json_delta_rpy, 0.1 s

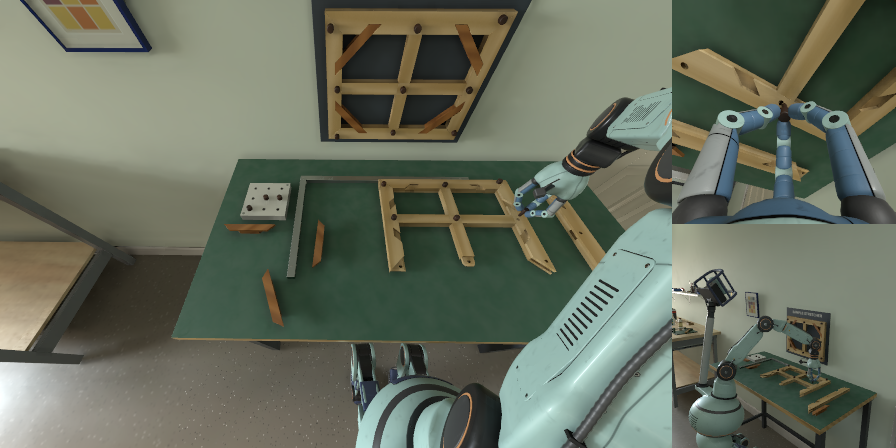R 432 -312 69, 0 1 -100, 100 1 0, 10, tips 0 -13 146, 12 7 146, -11 6 146. Base. Camera 49 210 560, 55 1 -83, 1 -100 0

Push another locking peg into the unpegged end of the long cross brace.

{"arm": {"position": {"x": -0.2, "y": -0.9, "z": -0.4}, "grip": 0.00}}
